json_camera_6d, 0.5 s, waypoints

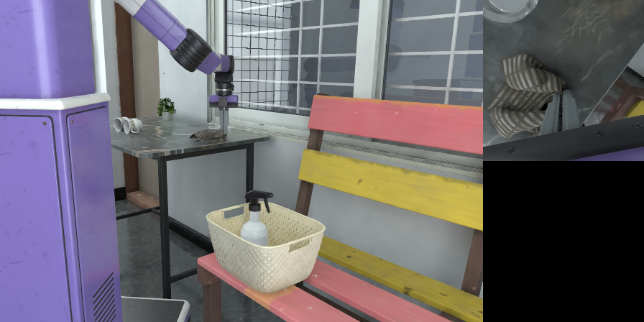R -71 -122 1637, -1 97 23, 100 3 -7, 2. Camera 1005, 1 -97 -23
{"arm": {"position": [-0.071, -0.122, 1.637], "rotation": [0.079, -0.226, 0.971, 0.997, 0.026, -0.075], "gripper": 0.002}}

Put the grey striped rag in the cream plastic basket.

{"arm": {"position": [-0.011, -0.246, 1.507], "rotation": [0.079, -0.224, 0.971, 0.997, 0.026, -0.075], "gripper": 0.000}}
